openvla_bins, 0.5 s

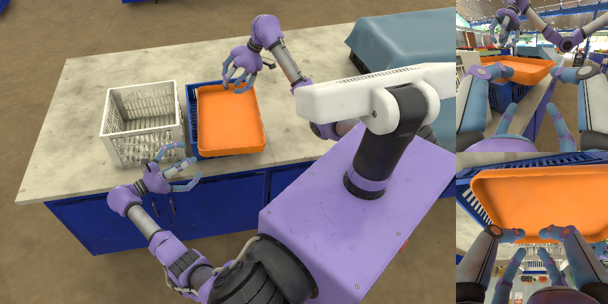R 17 -280 1275, -43 60 67, -61 35 -71, 46, tips 0 -33 179, 33 0 179, 0 33 178, -32 0 179. L -148 33 1159, 83 -48 29, 30 -5 -95, 106, tips 0 63 179, 63 0 179, 0 -63 179, -63 0 179. Camera 1854, -5 -66 -75

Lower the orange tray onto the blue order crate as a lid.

194 175 115 130 142 110 59 128 128 128 128 128 128 128 128 128 128 128 128 128 128 128 128 128 128 138 128 128 128 128 128 128 128 128 128 128 128 128
